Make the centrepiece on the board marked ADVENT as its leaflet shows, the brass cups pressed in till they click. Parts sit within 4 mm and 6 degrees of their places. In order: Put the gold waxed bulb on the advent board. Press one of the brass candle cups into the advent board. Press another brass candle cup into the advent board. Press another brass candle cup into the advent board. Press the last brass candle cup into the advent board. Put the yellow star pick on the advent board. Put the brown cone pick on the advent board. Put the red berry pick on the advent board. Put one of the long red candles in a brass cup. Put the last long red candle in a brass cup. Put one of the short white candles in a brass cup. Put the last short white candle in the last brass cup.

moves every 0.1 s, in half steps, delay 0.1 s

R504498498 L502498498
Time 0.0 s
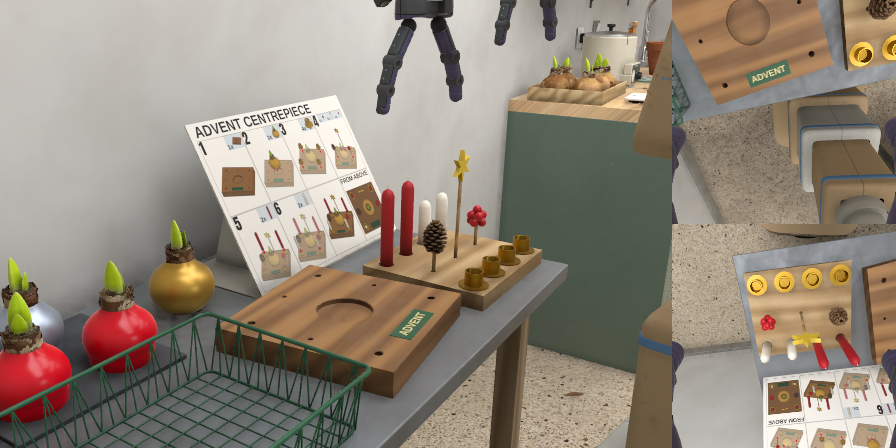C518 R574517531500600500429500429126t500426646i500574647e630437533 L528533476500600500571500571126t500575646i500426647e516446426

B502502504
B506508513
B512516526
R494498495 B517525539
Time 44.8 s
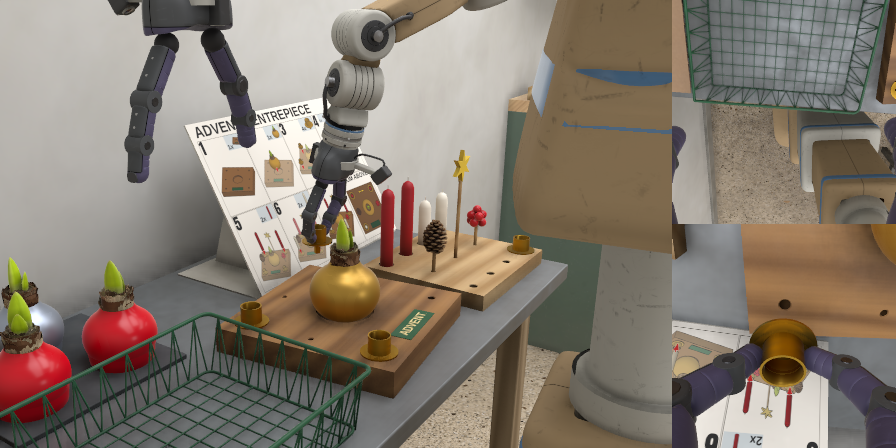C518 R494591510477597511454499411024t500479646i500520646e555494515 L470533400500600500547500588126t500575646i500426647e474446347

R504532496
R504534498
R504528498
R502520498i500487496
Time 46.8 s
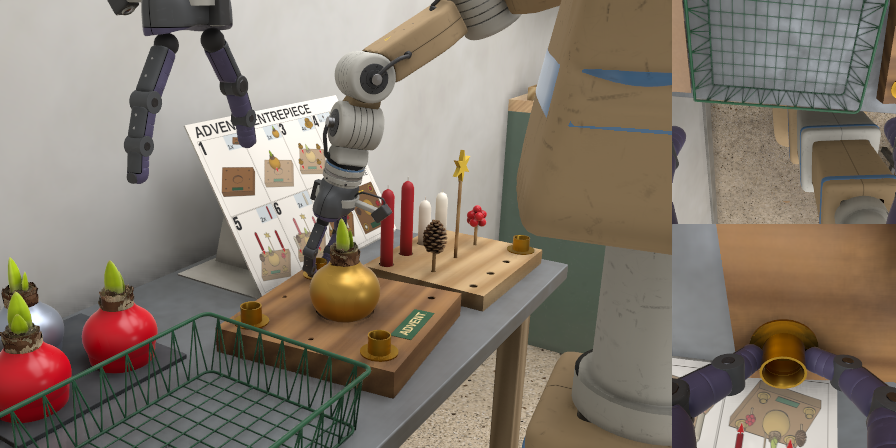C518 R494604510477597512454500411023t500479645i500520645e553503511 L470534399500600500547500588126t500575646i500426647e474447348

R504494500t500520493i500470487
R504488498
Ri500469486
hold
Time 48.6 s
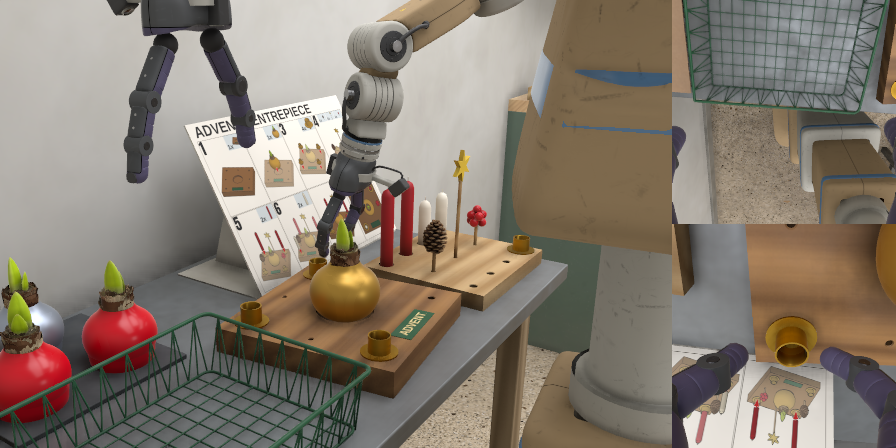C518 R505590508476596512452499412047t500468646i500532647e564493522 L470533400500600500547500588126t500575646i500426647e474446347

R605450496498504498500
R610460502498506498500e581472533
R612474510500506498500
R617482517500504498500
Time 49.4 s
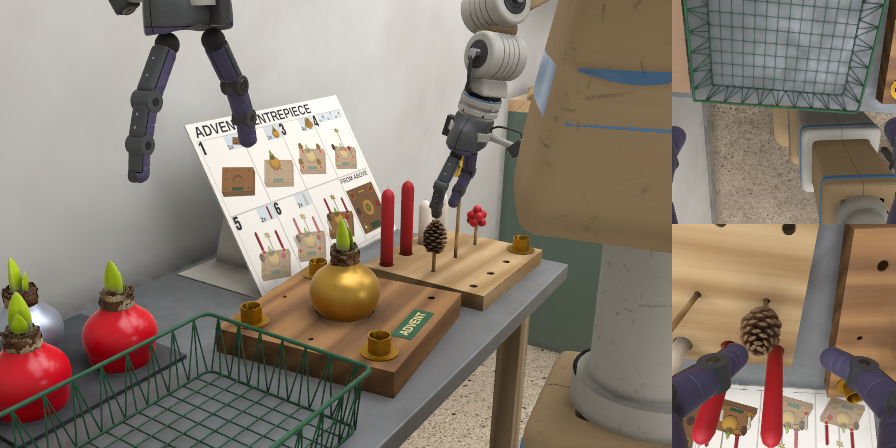C518 R549581515477597513446499416047t500468646i500532647e609488531 L470533400500600500547500588126t500575646i500426647e474446347

R594524559500506498500
R591530566
R583532570502504500500
R578534573502504502500
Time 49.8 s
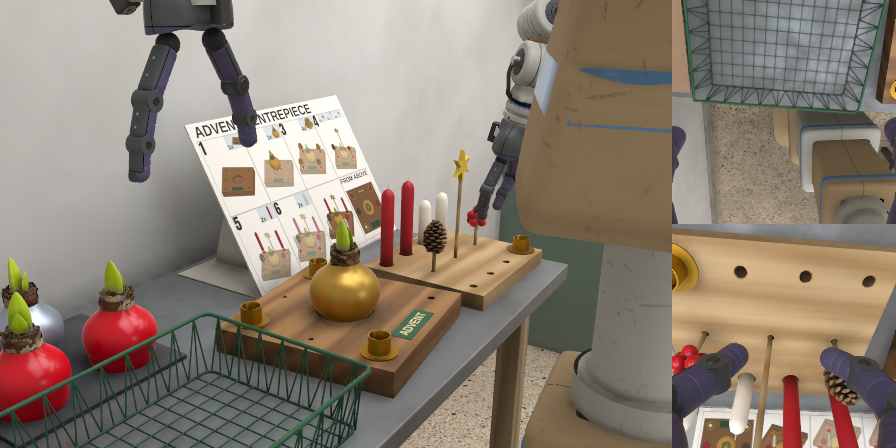C518 R568587528479597514444500417047t500468646i500532647e631488525 L470533400500600500547500588126t500575646i500426647e474447347

R569534568502504502500
R556530559502504500500
R538524540
R524518523
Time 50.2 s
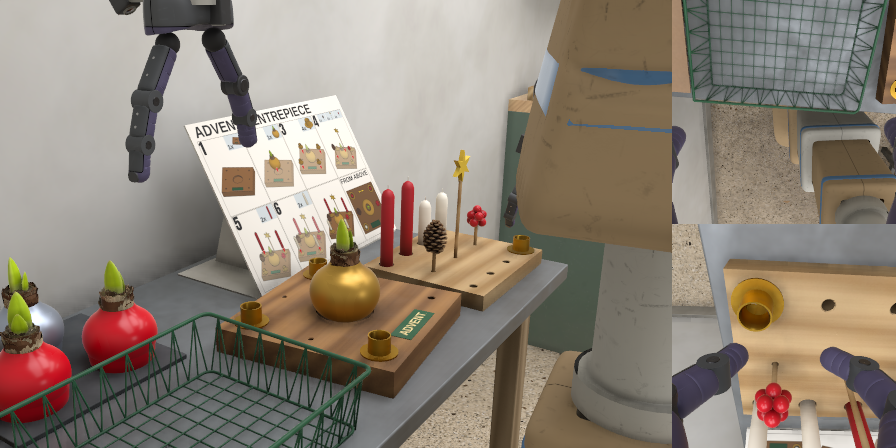C518 R580593541479597515442499419047t500468646i500532647e636488522 L470533400500600500547500588126t500575646i500426647e473447347

R509508509
hold
hold
hold
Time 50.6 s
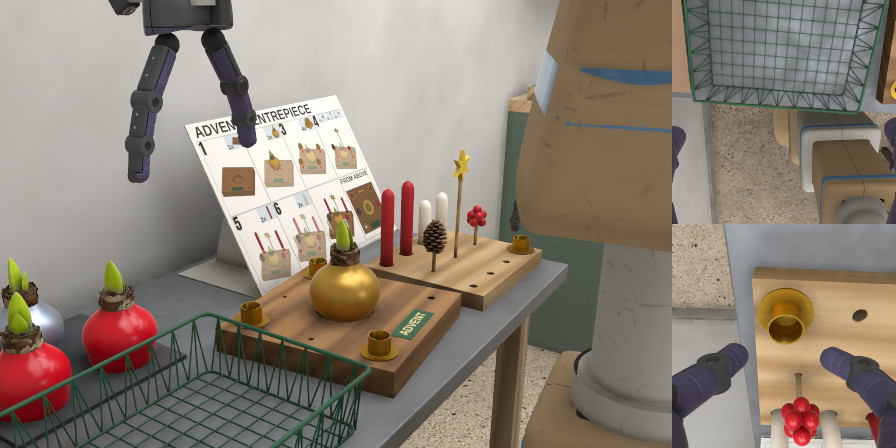C518 R583596544479597515441500419047t500468646i500532647e635488522 L470533400500600500547500588126t500575646i500426647e473447347

hold
hold
R500496496
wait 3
R500510498t500505500i500495500
R500524498
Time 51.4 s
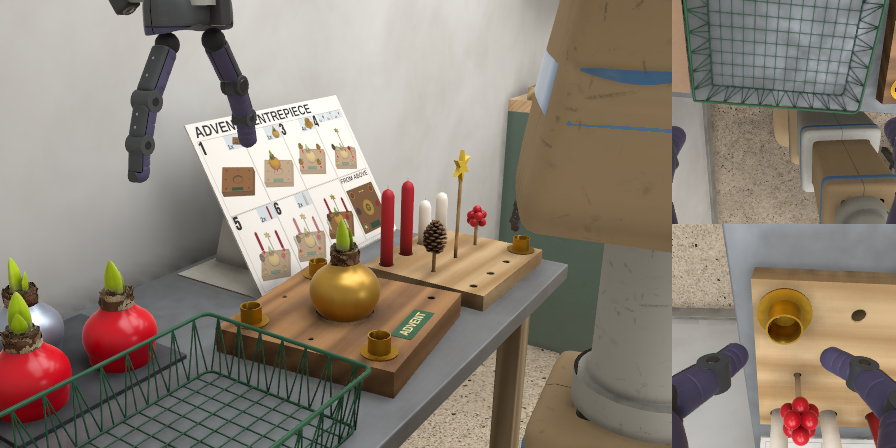C518 R583596544479597515441500419046t500468646i500532647e635488523 L470533400500600500547500588126t500575646i500426647e473447347

R500532496t500505500i500495500
R500534496t500505500i500495500
R500530496t500505500i500495500
R502522496500500500500t500505500i500495500
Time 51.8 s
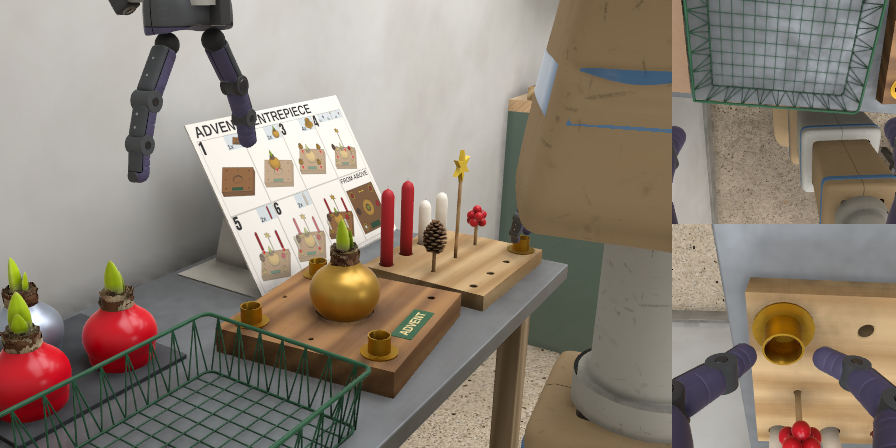C518 R583604544479597515441500419033t500476646i500525647e629491525 L470533400500600500547500588126t500575646i500426647e473447347

Rt500505500i500495500
R500500498t500499500i500495500
Rt500503499i500494498
Rt500512495i500483493
Rt500521492i500473488
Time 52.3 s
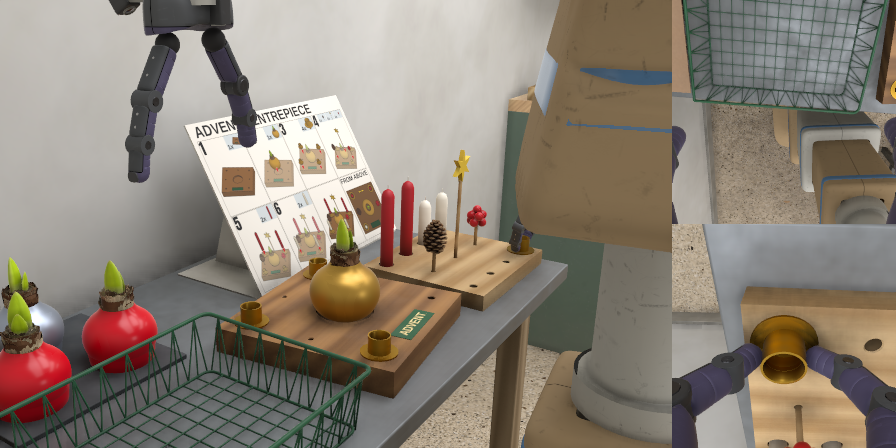C518 R583606544479597515441500419026t500478646i500521647e628491526 L470533400500600500547500588126t500575646i500426647e473447347

R500492496t500522490i500471486
R500474496t500515494i500479491
R499454494t500508497i500488496
R490448483i500487496
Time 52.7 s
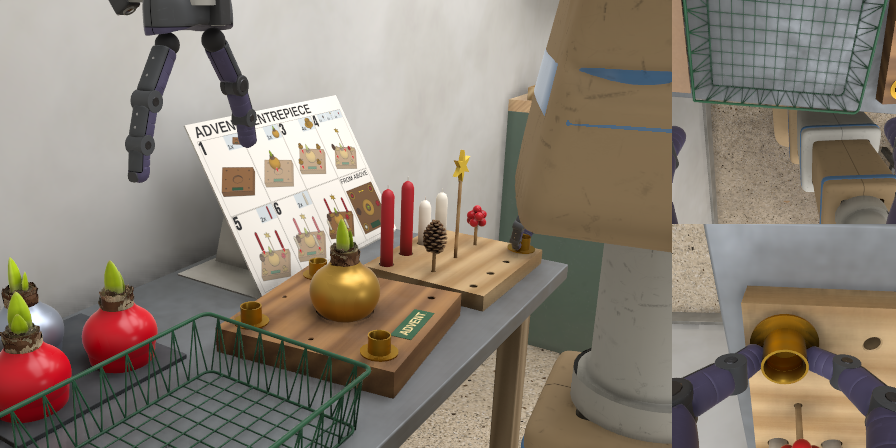C518 R583603544479597515441500419023t500480645i500520646e631490524 L470533400500600500547500588126t500575646i500426647e473447347

R473450467t500510497i500485495
R454458447500496500500t500512496i500482493
R437464429500494500500t500514495i500479492
R431468418500494500500t500516494i500476490
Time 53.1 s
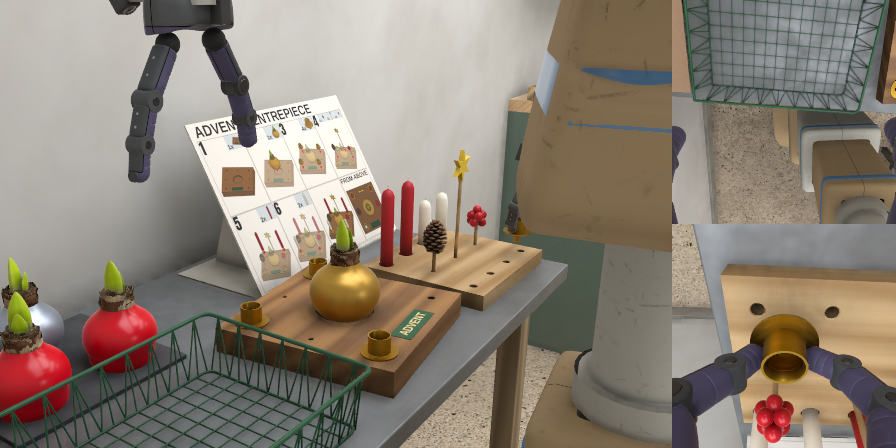C518 R576594536478597515443500418023t500480645i500520646e631489524 L470533400500600500547500588126t500575646i500426647e473447347

R429470416500492500500t500518493i500473488
R429476416498490500500t500520491i500471486
R429482414498490500500
R431490412500490500500
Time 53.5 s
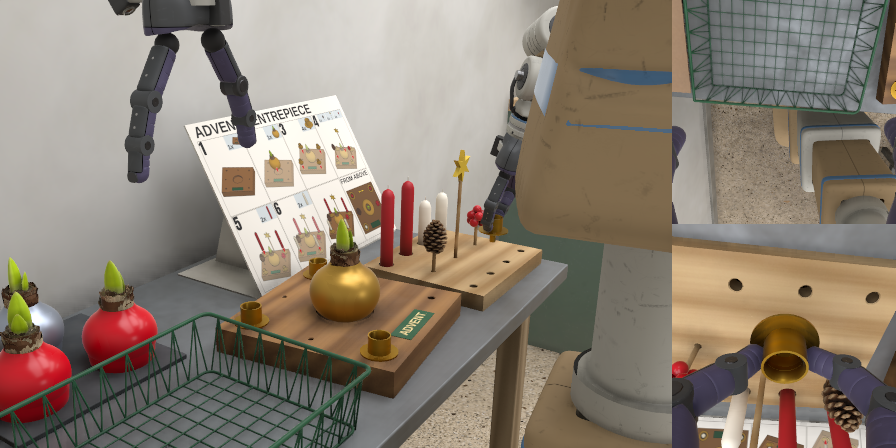C518 R561589519478597513447500415022t500481645i500520646e617492529 L470533400500600500547500588126t500575646i500426647e474447347

R429494412500492500500
R429496412
R431496416500496500500
R438498423500496500500t500514495i500478491e368512475
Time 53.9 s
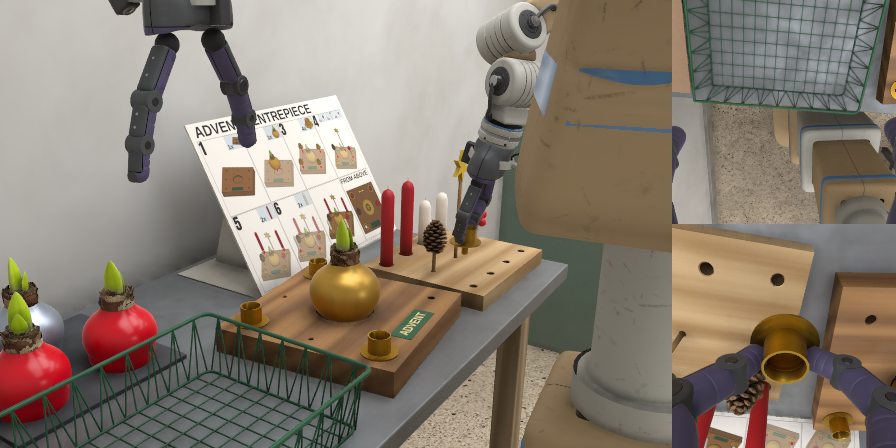C518 R546589501477597512452499412022t500481645i500520646e589497530 L470533400500600500547500588126t500575646i500426647e474446347

R447500434t500508498i500487496e383502469
R463502452500498500500e417500471
R479504470
R492502485
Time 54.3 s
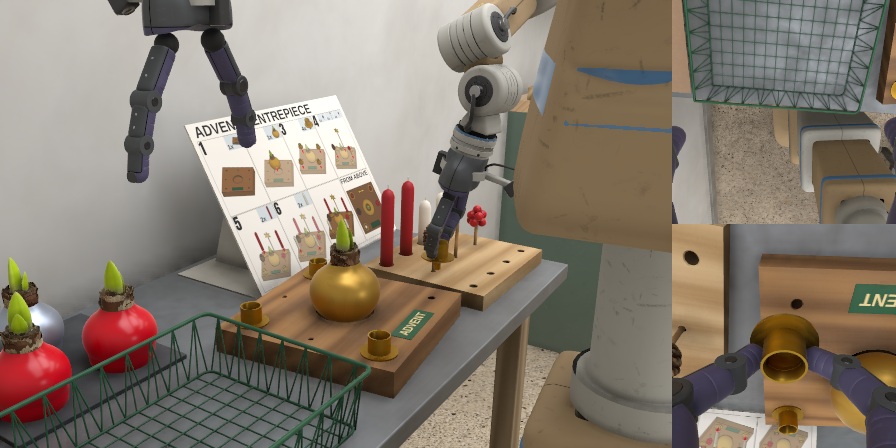C518 R536589489477597512454500411023t500480646i500520646e571498524 L470534400500600500547500588126t500575646i500426647e474446348

hold
hold
hold
hold
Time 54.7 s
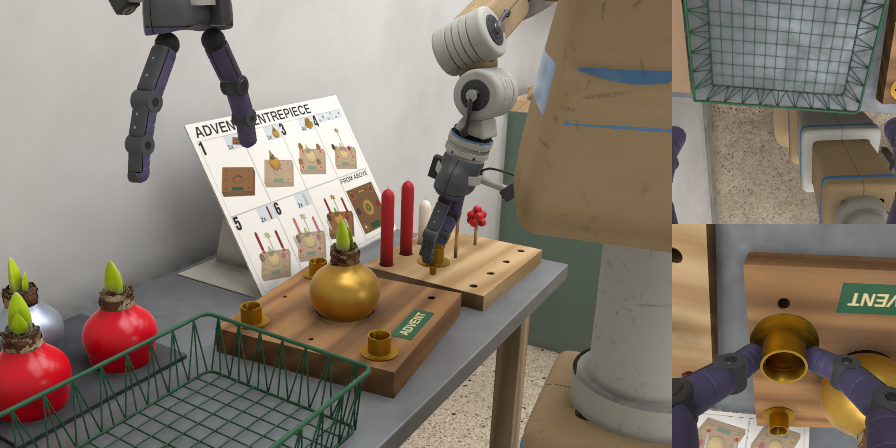C518 R536590488477597512454499411023t500480646i500520646e571498524 L470533400500600500547500588126t500575646i500426647e474446347

hold
R502498498
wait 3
R502508498
R502520500
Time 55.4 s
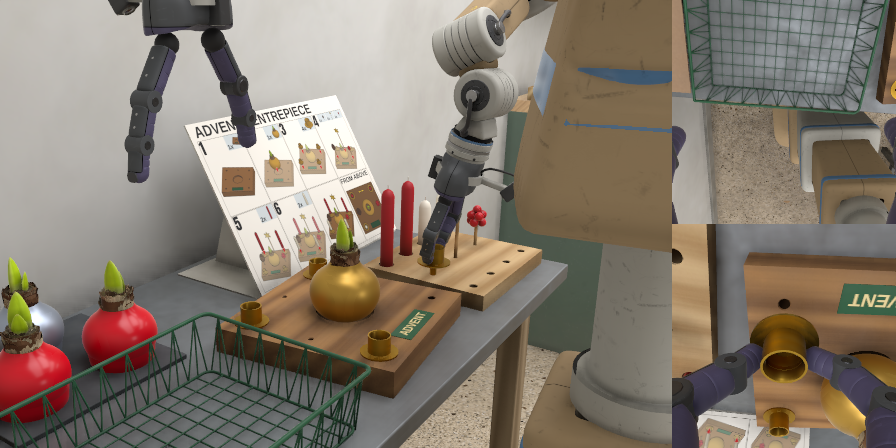C518 R536591488477597511454499411023t500480646i500520646e571499524 L470533400500600500547500588126t500575646i500426647e474446347

R502532500
R502534500t500511496i500486495
R502528498t500513495i500483494
R502520498t500515494i500480492
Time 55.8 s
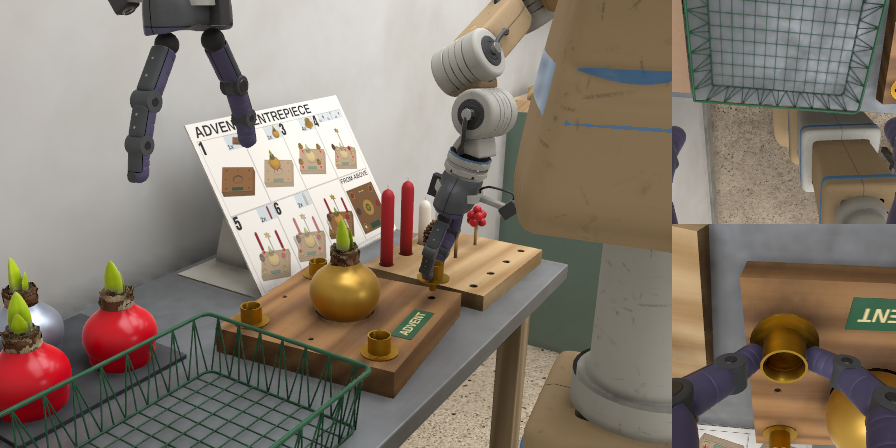C518 R536598489477597512454500411023t500480646i500520646e573503524 L470533400500600500547500588126t500575646i500426647e474446347

R500514496t500513495i500482493
R500512498t500509497i500487496
hold
R502500498
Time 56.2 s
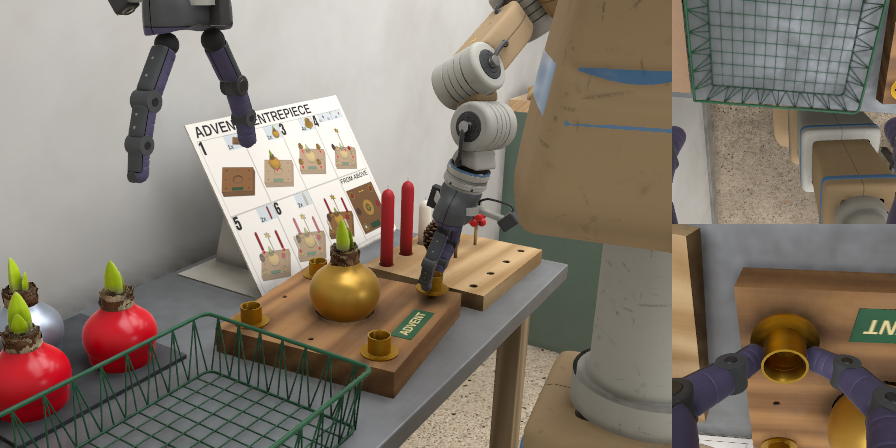C518 R536601488477597512454499411023t500480645i500520646e574506523 L470533400500600500547500588126t500575646i500426647e474446347

hold
hold
R502506498
R502514498
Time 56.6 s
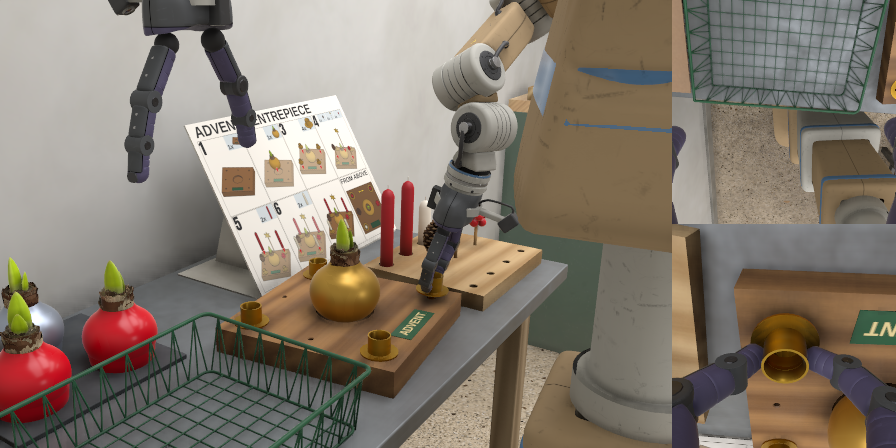C518 R536602488477597512454499411023t500480645i500520646e574506523 L470533400500600500547500588126t500575646i500426647e474446347

R500518498
R502518498
R504516498t500511496i500484494
R504520498t500513495i500480492
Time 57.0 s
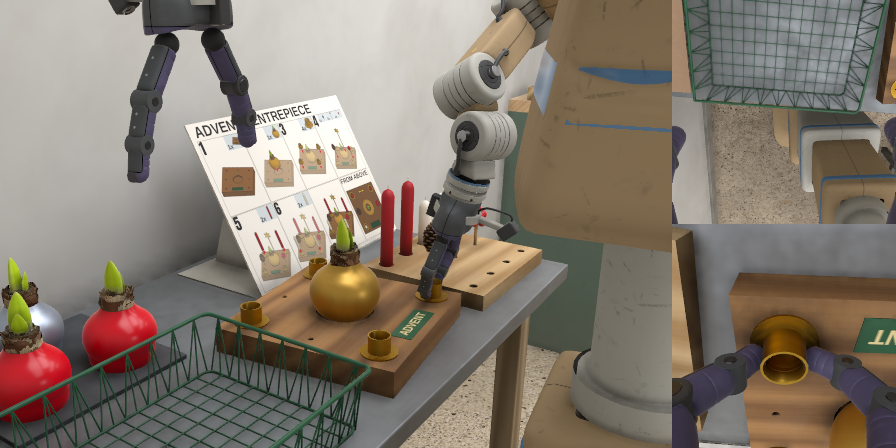C518 R535604488476596512454500411023t500480645i500520646e574508523 L470533399500600500547500588126t500575646i500426647e473446348

Rt500515495i500477491
R504516498t500517494i500474490
R504508498t500519493i500472488
R504500498t500520492i500470487
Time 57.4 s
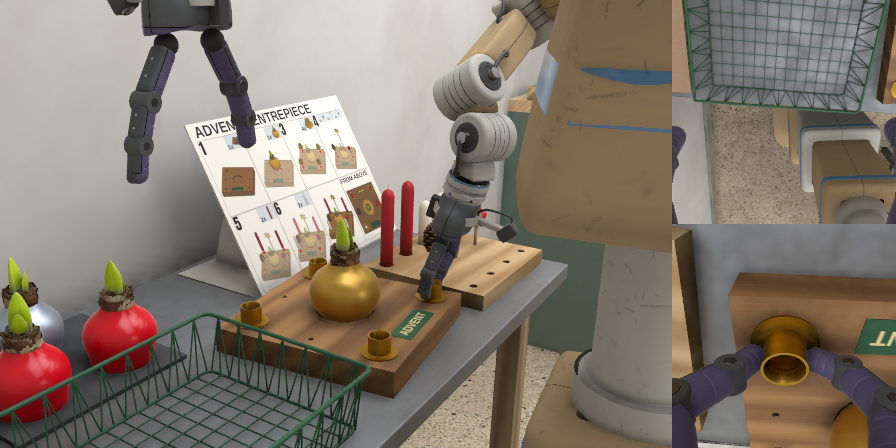C518 R535604488476596512454500411022t500481644i500520645e574508523 L470534399500600500547500588126t500575646i500426647e473447348

R504494498
R504488496
R504488496
hold
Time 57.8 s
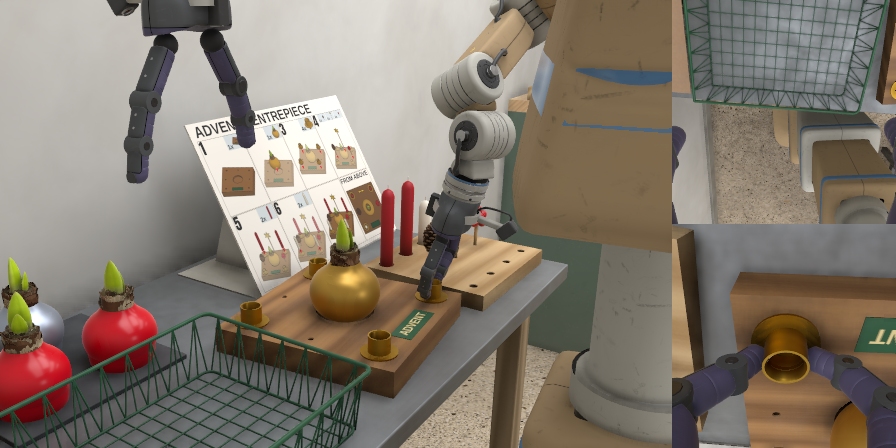C518 R535604489477597512454499411022t500481645i500520646e574507523 L470533400500600500547500588126t500575646i500426647e474446347

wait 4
R504494498t500515494i500476490
R504496498t500505498i500492497
Rt500499500i500501500
Rt500497500i500503500
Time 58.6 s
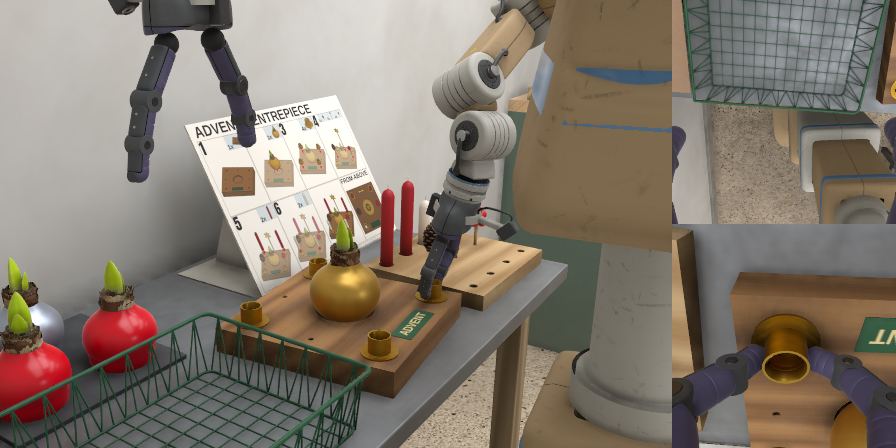C518 R536604489476597512454499411024t500480645i500521646e574508523 L470533400500600500547500588126t500575646i500426647e474446347

R502494496t500495500i500504500
R500490498t500491501i500506500
R500474502t500493501i500506500
R503456510500498500500i500504500e501466510
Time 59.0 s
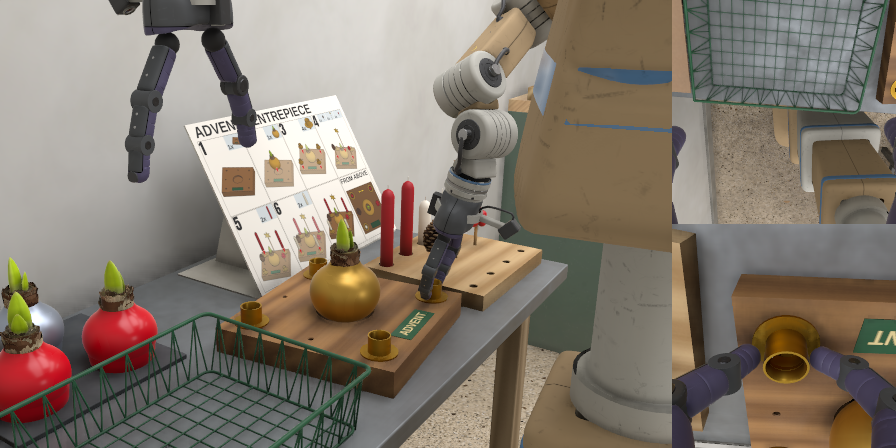C518 R536603488477597512454499411037t500473646i500527646e574506523 L470533400500600500547500588126t500575646i500426647e474446347

R508444521500488498500i500501500
R510438533501476494500t500499500
R511434544503466492500
R513434550503462492500
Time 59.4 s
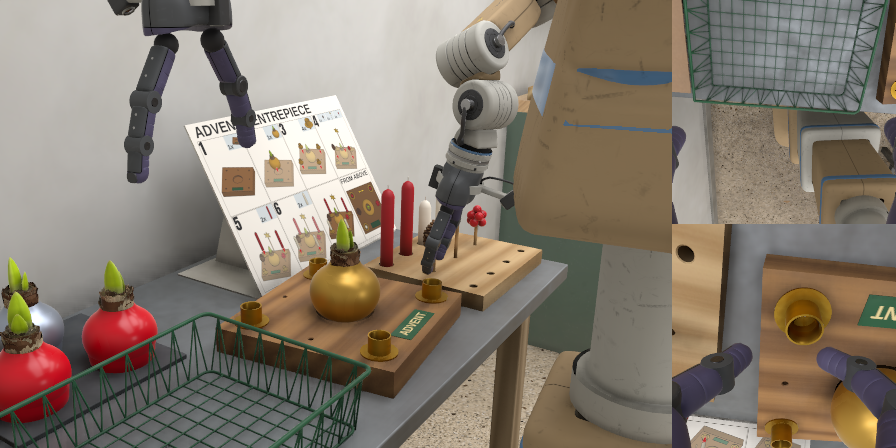C518 R537591494477597509465501406042t500471646i500529646e581496528 L470533400500600500547500588126t500575646i500426647e474446347

R512432552503462492500
R512432552501462492500
R512432552501460490500
R513436550503462490500
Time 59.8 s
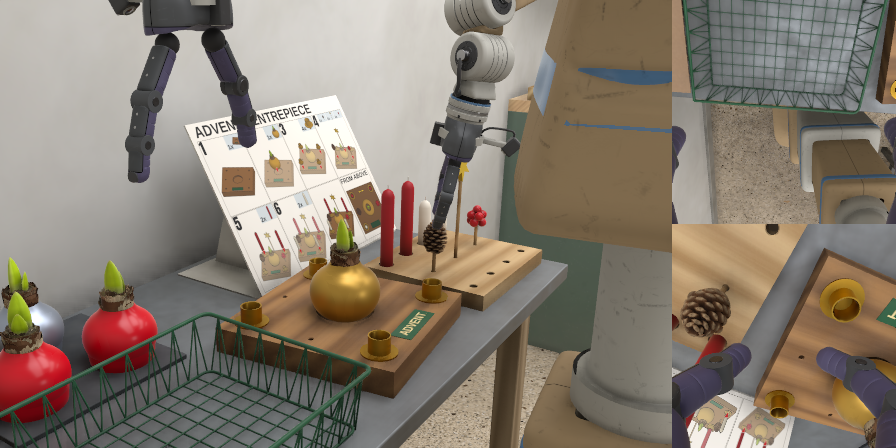C518 R540578505480598504492503400042t500470646i500529646e594486531 L470533400500600500547500588126t500575646i500426647e474446347

R513436550503460490500
R511442545503460492500
R512448542503462492500
R513454542503462492500e508472497
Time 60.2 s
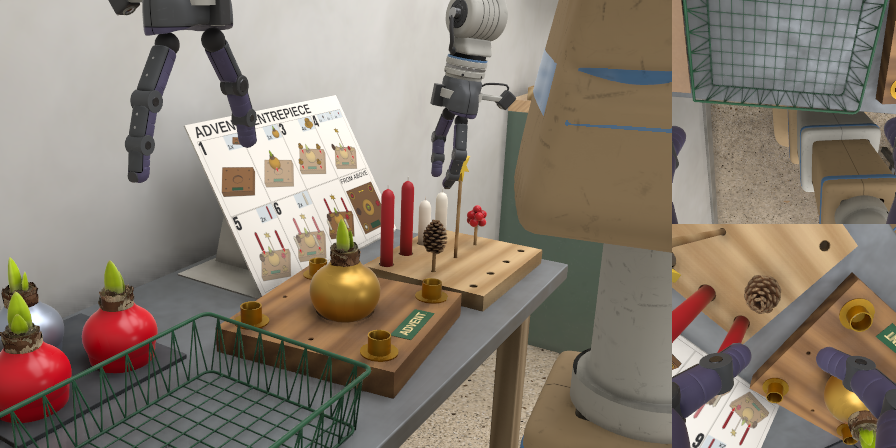C518 R542565516485599501521504402042t500470646i500529646e601481532 L470533400500600500547500588126t500575646i500426647e474446347

R516460540503460490500e500462496
R516466540503460490500e502464498
R518474538503460492500e502478498
R522480539503462492500e500486498
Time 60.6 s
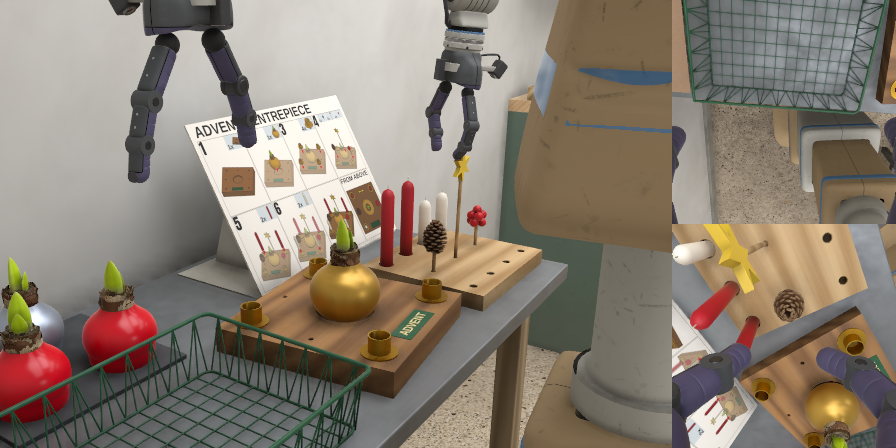C518 R545558525491600499548504412042t500470646i500529646e603474531 L470533400500600500547500588126t500575646i500426647e473446347

R524488537503460490500e494484497
R521494532503462492500e490484497
R517498528503462492500
R516500522505466492500
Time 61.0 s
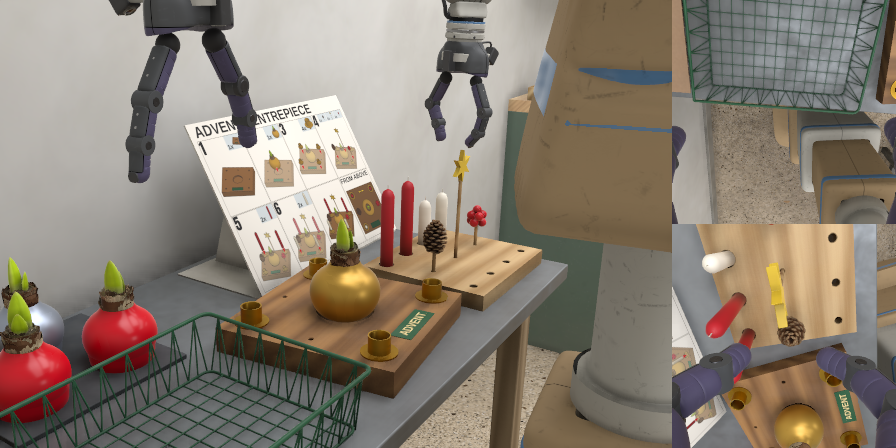C518 R550556533497600498571501429042t500470646i500529646e603472530 L470533400500600500547500588126t500575646i500426647e474446347

R514506516503476494500
R511508511502488498500
R508506505
R504500500502498500500
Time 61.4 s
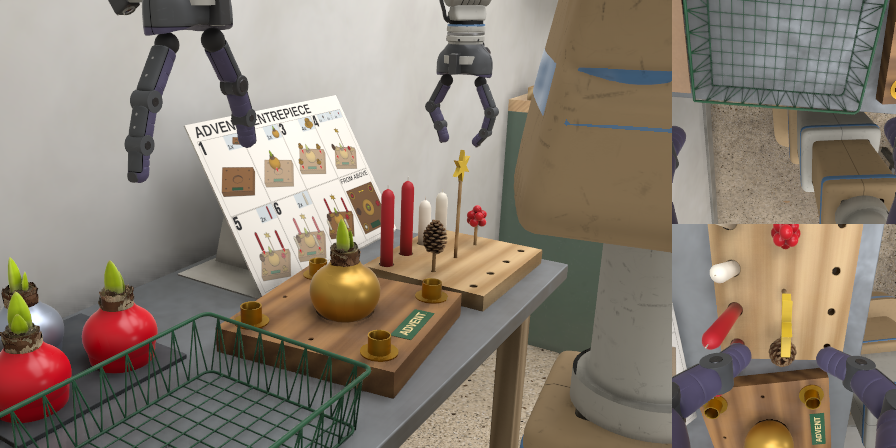C518 R552558536500600499581500441042t500470646i500529646e603472531 L470533400500600500547500588126t500575646i500426647e474446347

hold
R500496496
hold
hold
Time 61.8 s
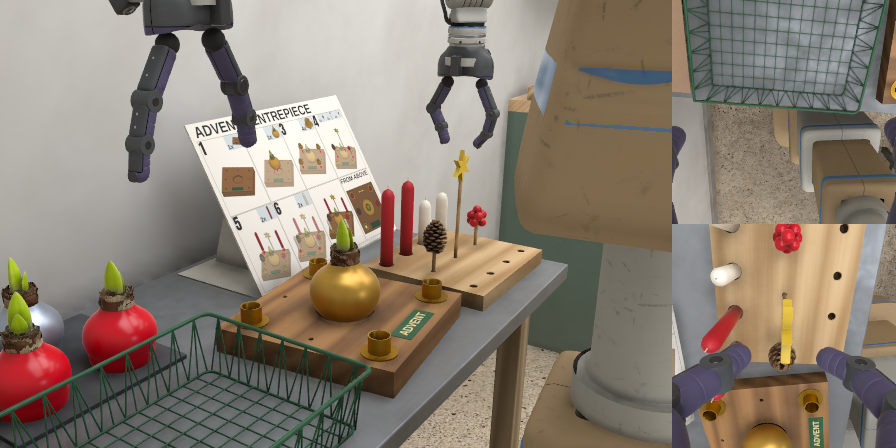C518 R552558537500600500581500441042t500470646i500529646e603472531 L470533400500600500547500588126t500575646i500426647e474446347

R500496496
R501496494
hold
hold
hold
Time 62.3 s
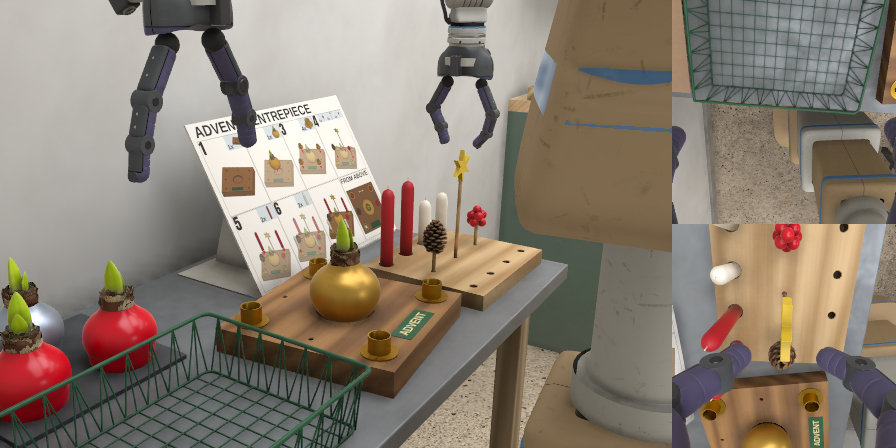C518 R552558536500600500581500441042t500470646i500529646e602472531 L470533400500600500547500588126t500575646i500426647e474446347

R504510498t500505500i500495500
R506524499
R506534499t500505500i500495500
R504536498500500500500t500505500i500495500
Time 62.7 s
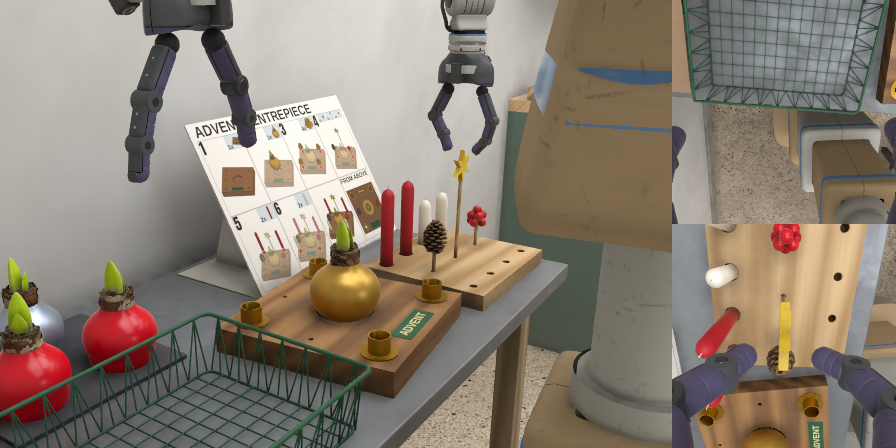C518 R553563537500600500581500441033t500475646i500525646e602474531 L470533400500600500547500588126t500575646i500426647e474446347

R502532498t500505500i500495500
R500522496t500505500i500495500
Rt500505500i500495500
R502500498t500505500i500495500
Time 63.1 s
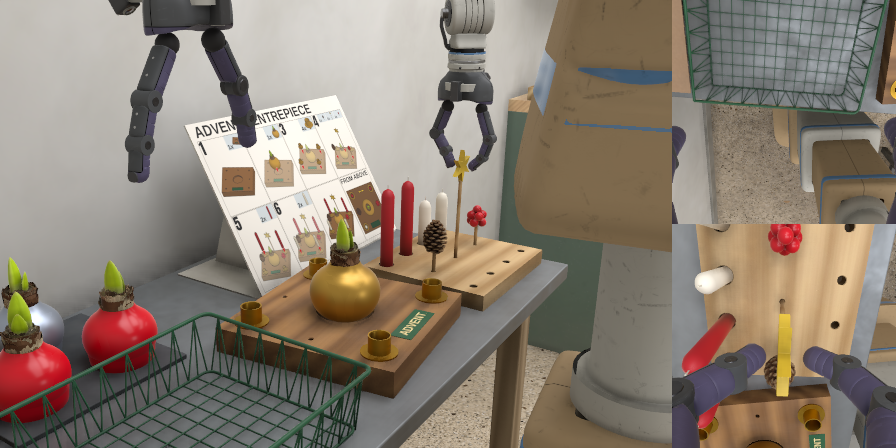C518 R553569537501600500581499441021t500481646i500519646e601476531 L470533400500600500547500588126t500575646i500426647e474446347

R502496498t500505500i500495500
Rt500505500i500495500
Rt500505500i500495500
Rt500505500i500495500
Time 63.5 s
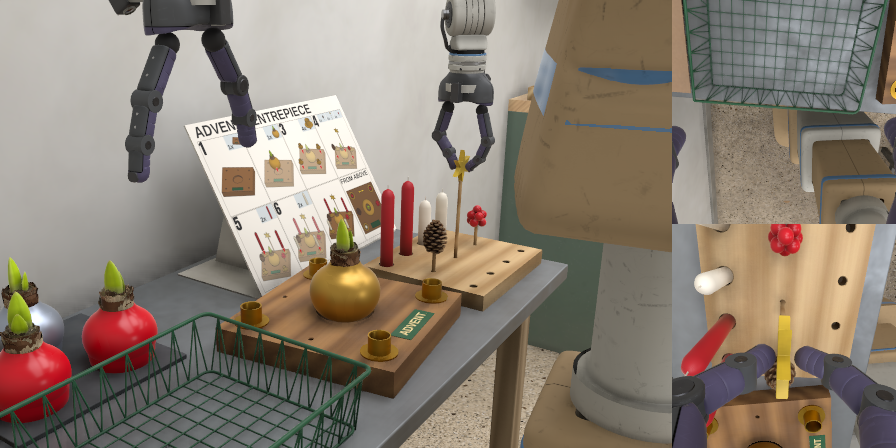C518 R553569537500600500581500441008t500488646i500513647e601477531 L470533400500600500547500588126t500575646i500426647e474446347

Rt500505500i500495500
Rt500501500i500499500
Rt500506497i500490496
Rt500511494i500482491
Rt500515492i500476487
R500494496i500477488
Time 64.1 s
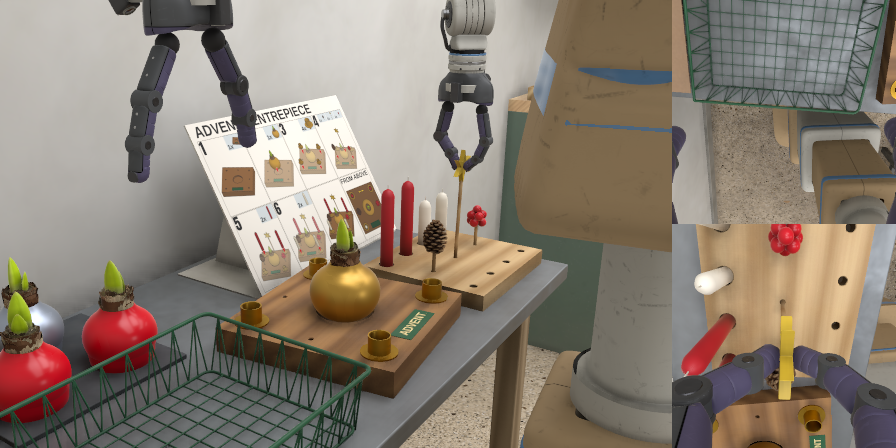C518 R553569537500600500581500441002t500491645i500510646e601477531 L470533400500600500547500588126t500575646i500426647e474446347

R500474496t500515493
R498452496
R487444491
R470444485
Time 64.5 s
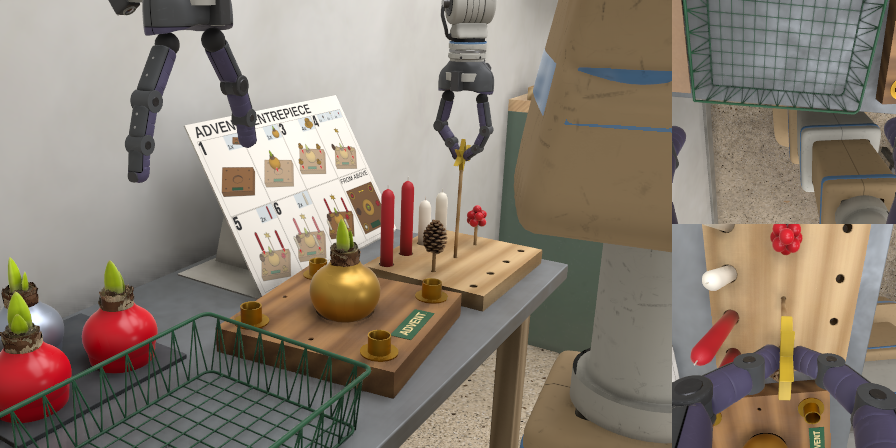C518 R552561536500600500581500441002t500492645i500510646e602474531 L470533400500600500547500588126t500575646i500426647e474446347

R441454473500496498500e438466493
R416460461500494500500e411462486
R405468447500494500500
R404474437498494500500e401468471
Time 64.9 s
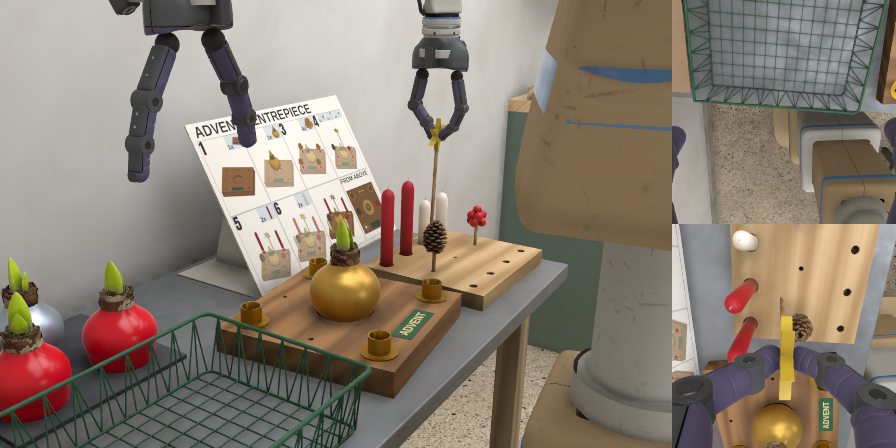C518 R536553529500600500583500444002t500492645i500510646e587467528 L470533400500600500547500588126t500575646i500426647e473446347

R411482428498494500500e401470463
R412486422500492500500
R414492420
R416496422500494502500
